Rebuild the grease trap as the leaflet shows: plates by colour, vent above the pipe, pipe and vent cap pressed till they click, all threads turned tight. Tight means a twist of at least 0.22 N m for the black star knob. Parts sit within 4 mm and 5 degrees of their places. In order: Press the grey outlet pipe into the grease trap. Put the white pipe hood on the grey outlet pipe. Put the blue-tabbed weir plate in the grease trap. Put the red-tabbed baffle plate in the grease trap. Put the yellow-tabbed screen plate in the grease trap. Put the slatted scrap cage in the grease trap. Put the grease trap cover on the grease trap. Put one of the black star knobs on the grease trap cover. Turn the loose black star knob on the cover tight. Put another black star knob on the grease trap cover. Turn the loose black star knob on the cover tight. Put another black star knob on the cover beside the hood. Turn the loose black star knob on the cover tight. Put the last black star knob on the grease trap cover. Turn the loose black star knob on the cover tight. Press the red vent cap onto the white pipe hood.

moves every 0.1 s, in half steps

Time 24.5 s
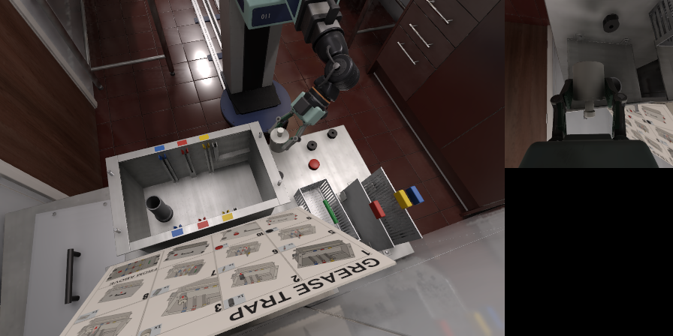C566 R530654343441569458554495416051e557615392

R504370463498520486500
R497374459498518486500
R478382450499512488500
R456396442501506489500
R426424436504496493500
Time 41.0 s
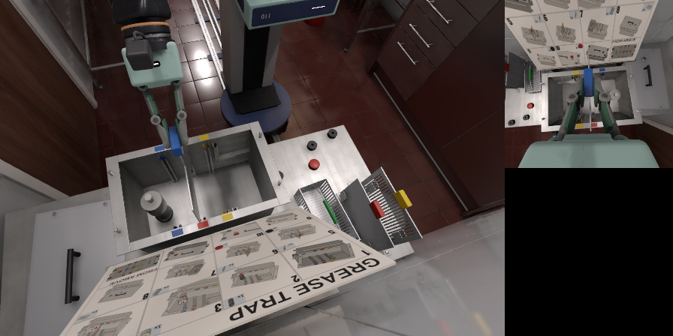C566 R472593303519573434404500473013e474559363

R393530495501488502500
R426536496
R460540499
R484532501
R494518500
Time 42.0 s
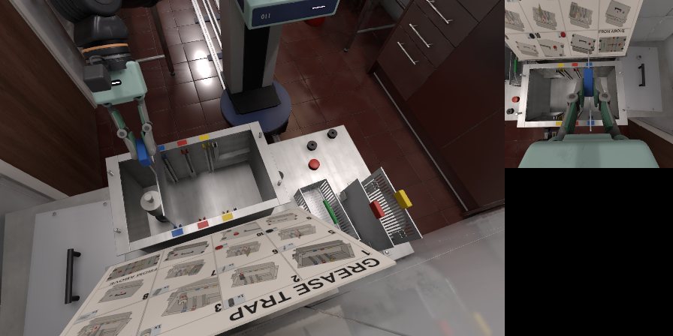C566 R459601302522573435405500468013e459566361

R501506502
R501514502
R501522502
R500524500
R500516500
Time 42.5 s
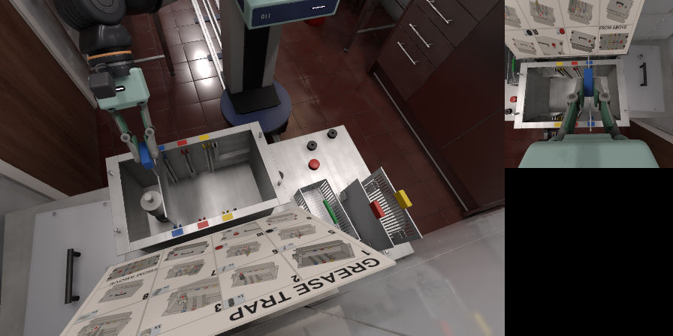C566 R459605302522573435405500468013e459569361

hold
hold
hold
R500520500
R500542500
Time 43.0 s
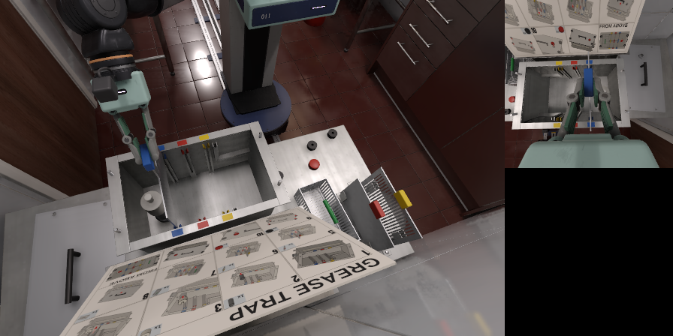C566 R459607302522573435405500468013e459570361

R500564500
R501576502
R501582502
R501586502
R500586500
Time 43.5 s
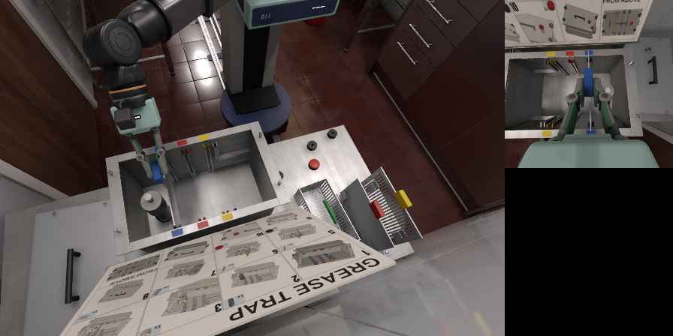C566 R459625302522573435405500468013e459585361

R500584500
R500584500
R500584500
R500580500
R500572500
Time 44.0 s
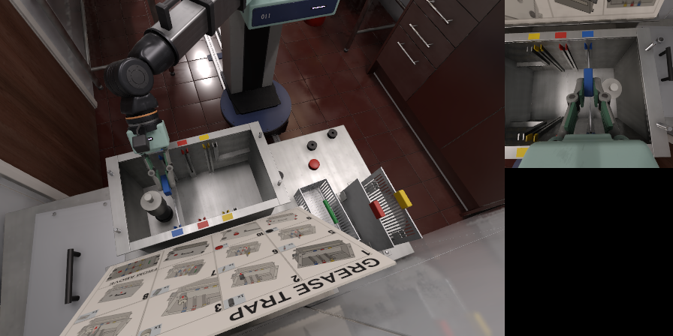C566 R459643302522573435405500468013e459600361

R501558502
R501540502
R501526502
R500514500
R500508500
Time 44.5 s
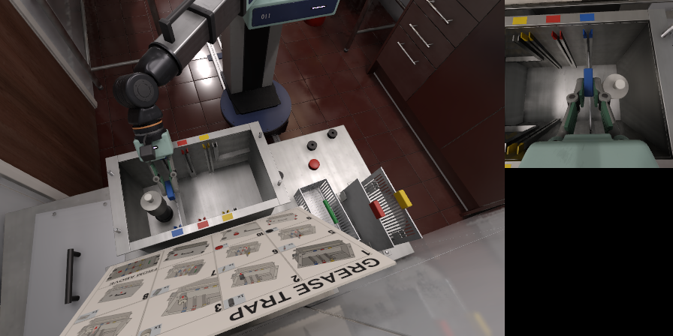C566 R460651302522573435405500468013e459608361

R500504500500500500519
hold
hold
hold
hold
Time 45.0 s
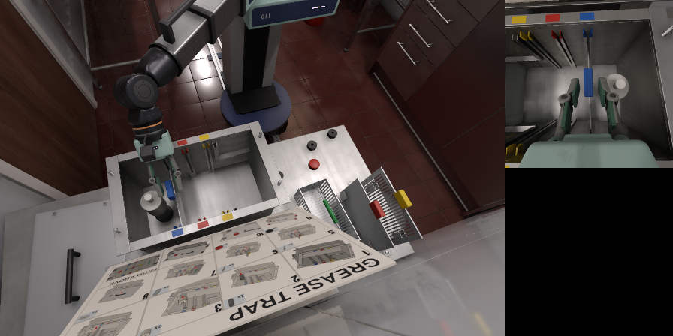C566 R460651302522573435405500468032e459609361

hold
hold
hold
R497480505
R499458511
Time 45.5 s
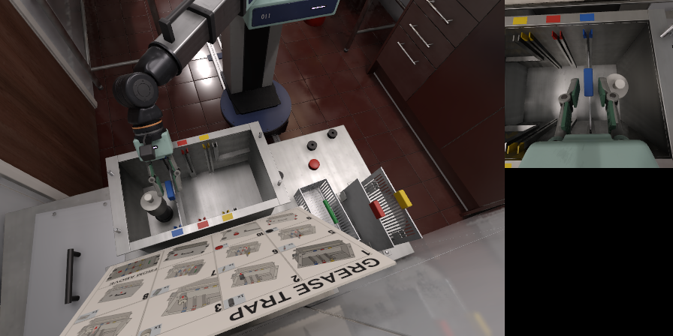C566 R459650303522573435405500468032e459608361

R513432515503504503500
R535424515505506509500
R571446507510510514500
R599478497511510518500
R618494490509510516500
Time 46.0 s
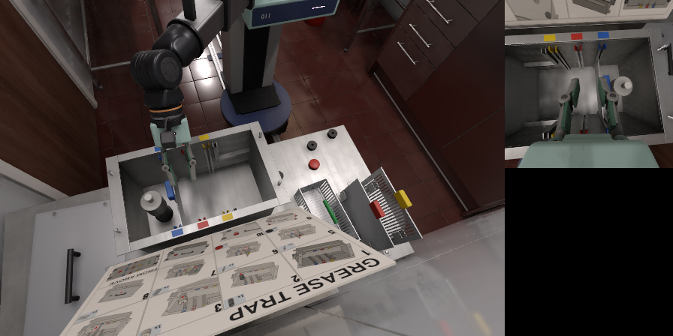C566 R472639304512578439404493473032e472596363

R626492489506504513500
R627480493500500506500
R627472495496494501500
R626466498494492500500
R626464498493490498500
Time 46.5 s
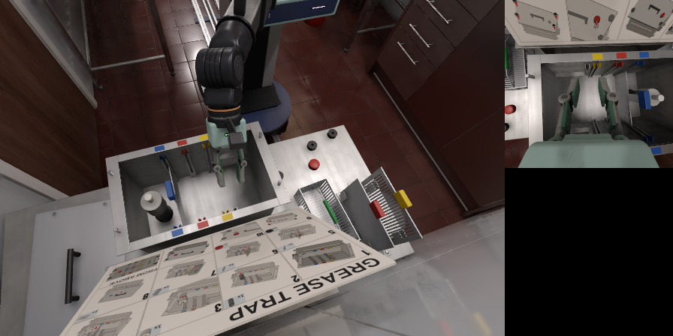C566 R500634303509578438405489472032e498592362

R626470498493490496500
R628480497493490496500
R628494497492492494500
R630508496494492493500
R626524498495492491500
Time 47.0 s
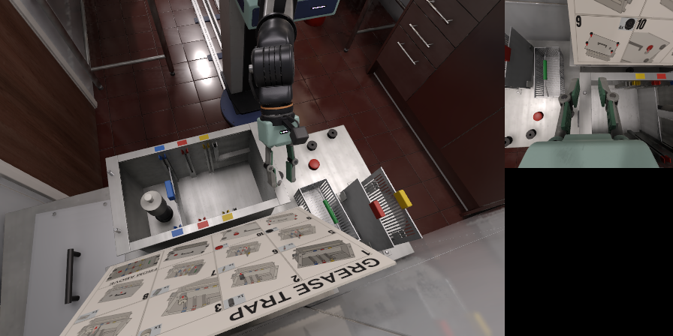C566 R528631303516574435406491466032e518591364

R622540499495492491500
R616556500497494490500
R610566500497496490500
R602574500499496490500
R594576500499498490500
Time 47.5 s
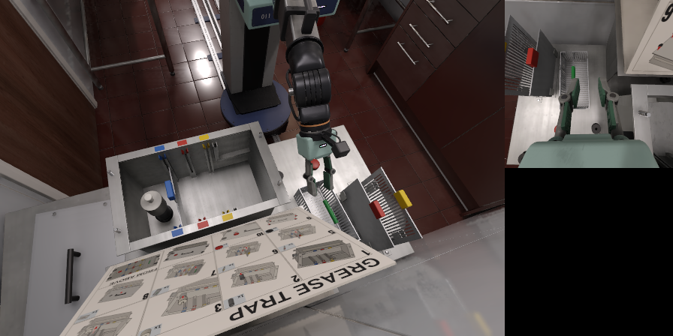C566 R552645302524572434407497463032e536602365

R575566502500498492500
R557550503500498494500
R534530501
R519516501
hold
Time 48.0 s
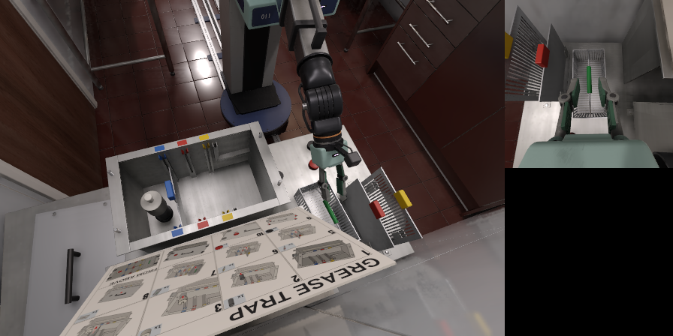C566 R562653303527571435407500462032e544611365

hold
hold
R504516491
R505532482
R509550474
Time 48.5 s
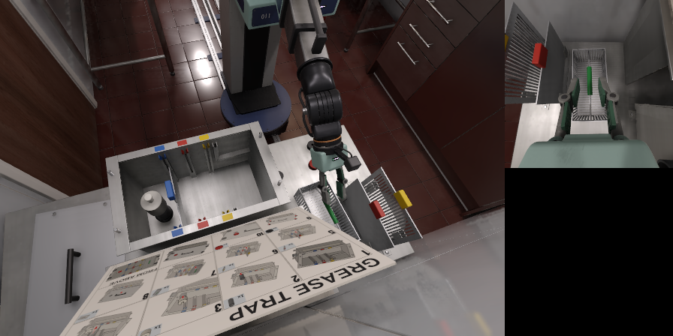C566 R563657301527571435407500462032e544613363

R509556474
R510556476
R507554481
R506548486
R505542488
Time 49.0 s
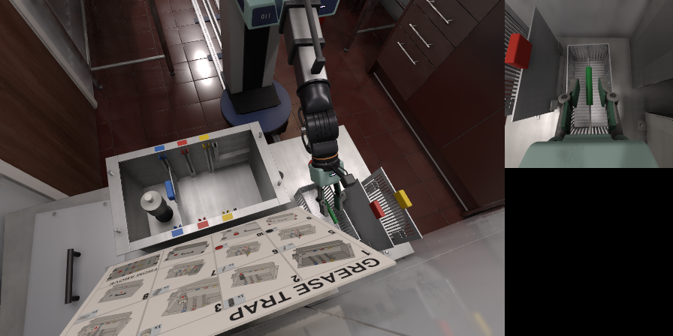C566 R565667297527571435407500462032e546623358

R504528493
R501518496
hold
hold
hold
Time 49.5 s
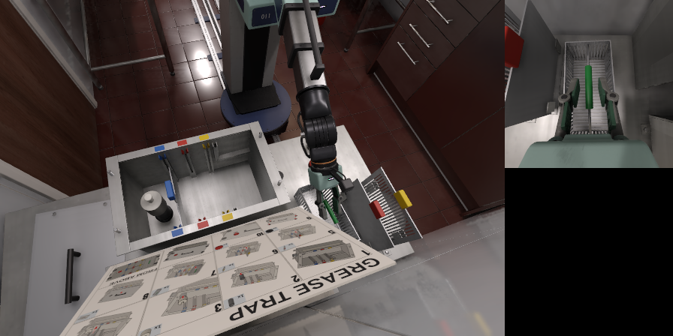C566 R565671296527571435407500462032e546627357

R500500500500500500468
hold
hold
hold
hold
